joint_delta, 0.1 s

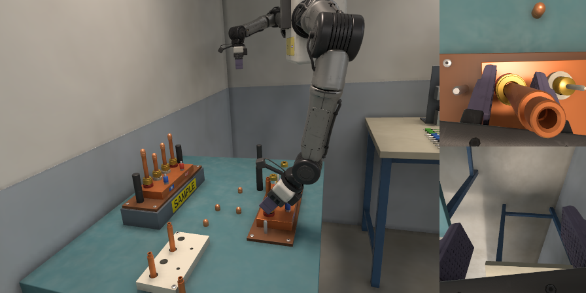R joints 5 102 -13 138 -87 76 -135, 308 -398 428, 0 0 -100, 0 -100 0, 94. L joints 37 82 -117 92 -104 -28 -9, 234 530 74, 58 -28 -76, -43 -90 1, 35. Torso joints 603. Base. Camera 291 1345 519, 9 -95 -30, -99 -7 -8

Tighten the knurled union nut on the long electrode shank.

L498500502502512500487507 B500500500
